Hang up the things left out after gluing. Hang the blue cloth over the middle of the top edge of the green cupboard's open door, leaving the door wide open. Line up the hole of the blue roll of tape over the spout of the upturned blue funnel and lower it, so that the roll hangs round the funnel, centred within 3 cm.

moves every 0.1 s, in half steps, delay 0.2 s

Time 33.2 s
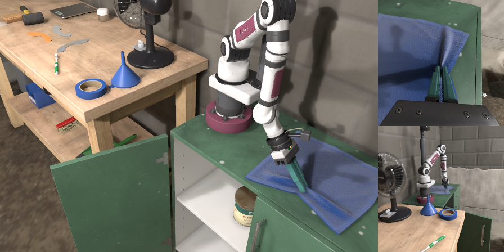C536 R586679422550578461438500421005

R505402490
R507390488500500498500
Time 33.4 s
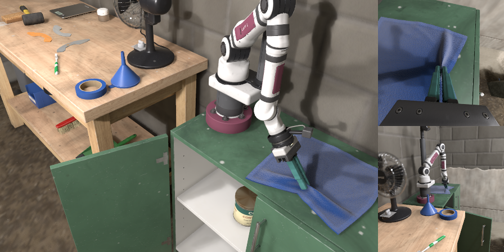C536 R587673421549578461438500421005

R507386486
R507384486
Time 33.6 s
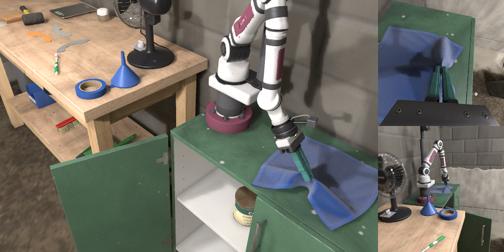C536 R588662420549578461438500421005

R507384486
R507384486
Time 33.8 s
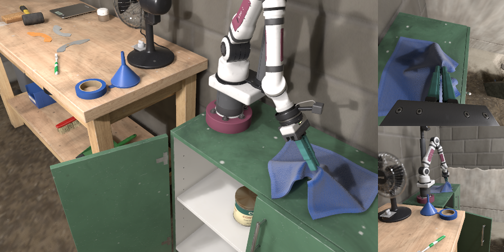C536 R588650419550578461438500421005

R505384488
R501384486
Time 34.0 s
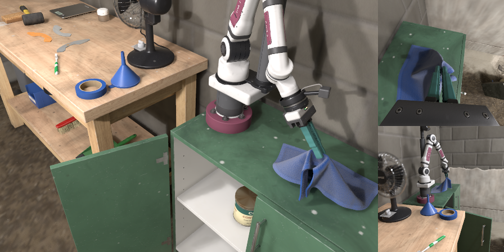C536 R589638418549578461438500421005

R495386484500502500500
R481392479500506500500
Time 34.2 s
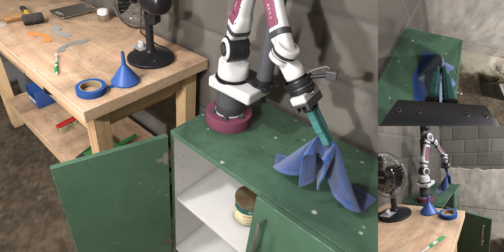C536 R589626416549578461438500421005

R466398474500512498500
R442416464500518498500
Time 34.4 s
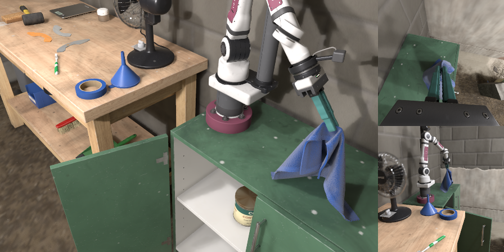C536 R588614415549578461437500422005

R420440459500524500500
R403472456500528502500
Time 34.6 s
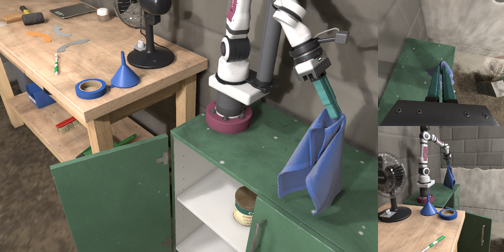C536 R584603412547578458434500425005

R393496455500532502500
R386512459500534500500
